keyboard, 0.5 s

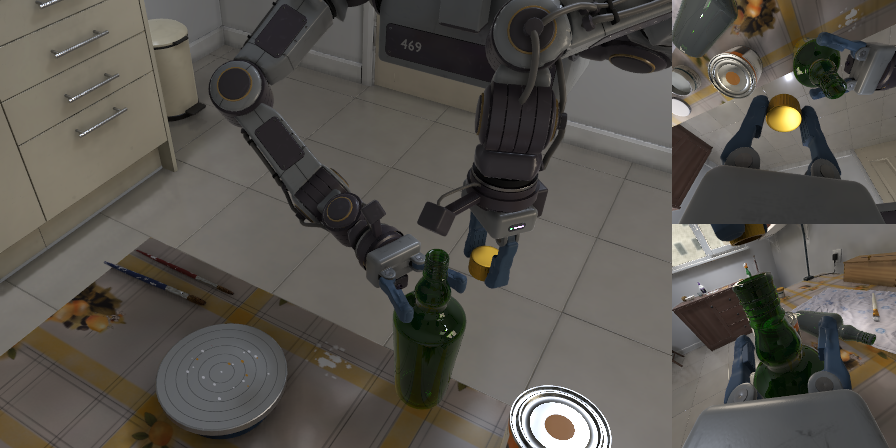R 116 588 554, 56 0 -83, -83 0 -56, 72. L 161 485 510, 0 100 0, -31 0 95, 34. Base. Camera 793, 0 65 76, 100 1 0

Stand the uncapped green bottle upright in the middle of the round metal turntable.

R> x43 L> x34
